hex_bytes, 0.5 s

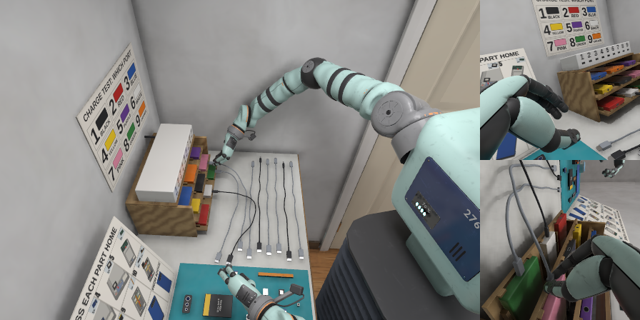R -88 783 768, -68 73 -1, -6 -7 -100, 0, tips 13 31 105, 13 50 105, 6 36 57. L -8 733 328, -16 69 70, 84 47 -26, 26, tips 13 -20 104, 18 -58 105, 4 -58 105. Base. Camera 875, 0 71 70, 100 0 0

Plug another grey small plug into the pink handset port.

7EE80580580480A7F9FFF800800800800800800800800800800800800800800800AD0800800800800800800800800800800800800
